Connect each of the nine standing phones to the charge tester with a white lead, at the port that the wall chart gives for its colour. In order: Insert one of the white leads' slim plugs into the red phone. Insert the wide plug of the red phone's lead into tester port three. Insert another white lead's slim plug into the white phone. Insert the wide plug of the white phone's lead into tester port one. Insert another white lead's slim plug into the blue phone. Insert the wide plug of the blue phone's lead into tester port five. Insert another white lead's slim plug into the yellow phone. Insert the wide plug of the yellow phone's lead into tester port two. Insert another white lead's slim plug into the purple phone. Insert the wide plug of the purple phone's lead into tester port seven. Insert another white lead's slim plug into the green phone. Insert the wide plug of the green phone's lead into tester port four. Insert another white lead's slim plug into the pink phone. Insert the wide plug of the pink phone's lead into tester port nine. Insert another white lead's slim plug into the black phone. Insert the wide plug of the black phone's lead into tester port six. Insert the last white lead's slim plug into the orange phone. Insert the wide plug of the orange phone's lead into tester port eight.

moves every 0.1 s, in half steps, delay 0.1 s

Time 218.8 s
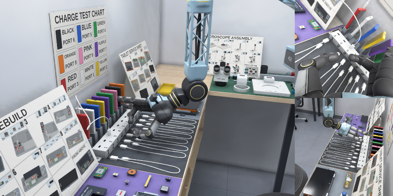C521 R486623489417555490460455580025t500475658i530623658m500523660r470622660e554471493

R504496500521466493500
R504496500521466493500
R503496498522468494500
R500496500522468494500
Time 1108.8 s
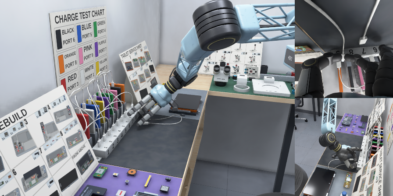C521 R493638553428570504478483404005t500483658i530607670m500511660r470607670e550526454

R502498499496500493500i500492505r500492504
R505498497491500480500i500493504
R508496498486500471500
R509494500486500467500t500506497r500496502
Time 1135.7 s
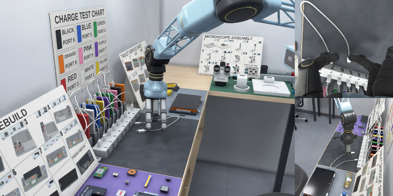C521 R509632528495600497511498401024t500475658i530625657m500523660r470625657e558504442

R568482563499466498500
R567488561499466498500e483490539
R565494562499466498500e481498540
R562500557499464498500e481502543
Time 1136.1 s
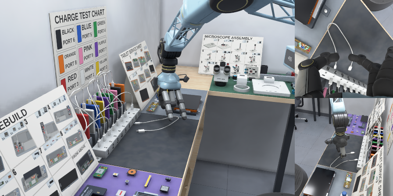C521 R523628542496600496536497407024t500475658i530625657m500523660r470625657e555499450

R555504552499468498500e482502542
R534502531500480500500e490502526
R510500510e497504506
hold
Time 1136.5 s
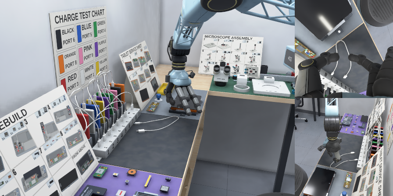C521 R534628552497600494556497417024t500475658i530625657m500523660r470625657e551499458

hold
hold
hold
hold
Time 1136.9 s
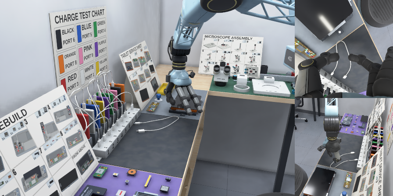C521 R534628552497600494556497417024t500475658i530625657m500523660r470625657e551499458

R504508502500484500500
R509518504500470500500
R510522506500464500500
R510520506500462500500
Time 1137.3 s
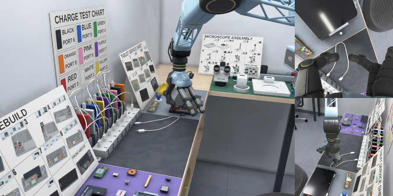C521 R535630552498600494568497426024t500475658i530625657m500523660r470625657e551501459

R510518506500462500500
R509520504501464502500e496520500
R509520504501464502500
R510520506500464500500
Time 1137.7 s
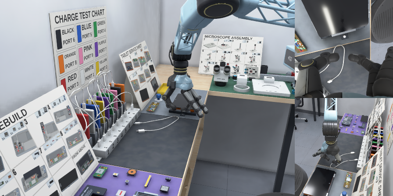C521 R537635554499600494586498448024t500475658i530625657m500523660r470625657e549504460

R508518507500464500500
R510518506501466502500
R505512502501478502500
hold
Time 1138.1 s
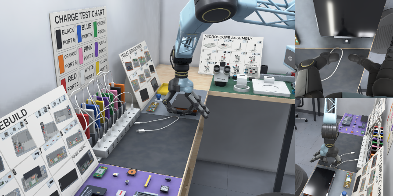C521 R539639555500600495596498472024t500475658i530625657m500523660r470625657e548507462

hold
hold
hold
R500510500
R502520499
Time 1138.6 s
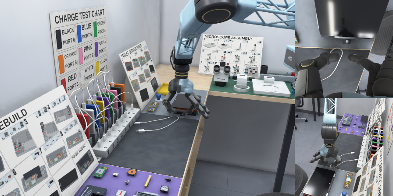C521 R539639555500600495596498473024t500475658i530625657m500523660r470625657e548507462

R502524499
R500520500e497520499
R501514502
R503510501
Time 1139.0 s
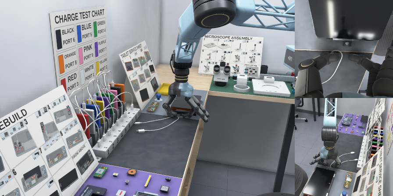C521 R539644555500600495596498473024t500475658i530625657m500523660r470625657e548511462

R508504498
R516502496
R526502492
R533500488
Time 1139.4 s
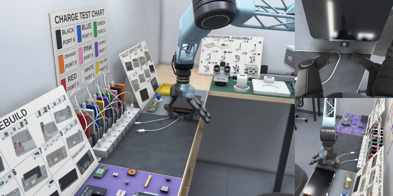C521 R541644554500600495596499473024t500475658i530625657m500522660r470625657e548512462

R539502483m500501500
R541502479
R543500474e510498476
R543500471
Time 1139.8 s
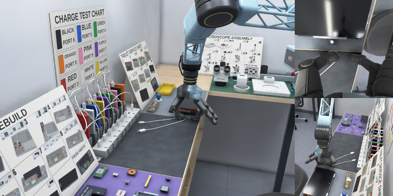C521 R549644550500600495596499473025t500475658i530625657m500523660r470625657e549510459

R540502466
R536502466
R529500465
R523500468t500499500
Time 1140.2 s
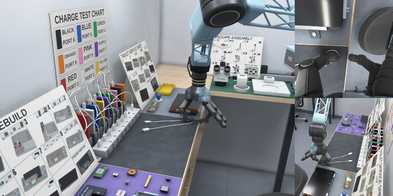C521 R558644543500600495596499473025t500475658i530625657m500523660r470625657e551509453

R513500479
R506500490
R496498498
R493494499t500501500
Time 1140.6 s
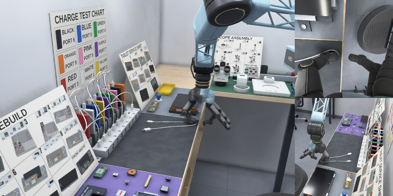C521 R560644539500600495596499473026t500474658i530625657m500523660r470625657e553508450

R489484501e503494498
R489480501
R494486501
hold
